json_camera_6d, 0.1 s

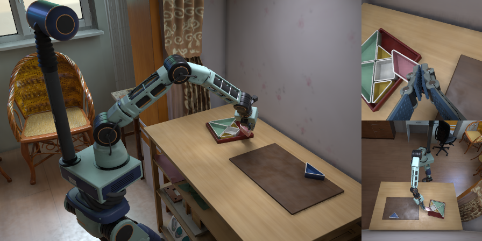R 347 31 1819, 30 40 87, 91 16 -38, 2. Base. Camera 1009, -5 -88 -47
{"arm": {"position": [0.347, 0.031, 1.819], "rotation": [0.292, -0.904, 0.311, 0.909, 0.161, -0.385], "gripper": 0.002}, "base": [0.000, 0.000, 0.000]}

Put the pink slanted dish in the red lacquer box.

{"arm": {"position": [0.342, 0.006, 1.865], "rotation": [0.316, -0.902, 0.294, 0.892, 0.177, -0.416], "gripper": 0.000}, "base": [0.000, 0.000, 0.000]}
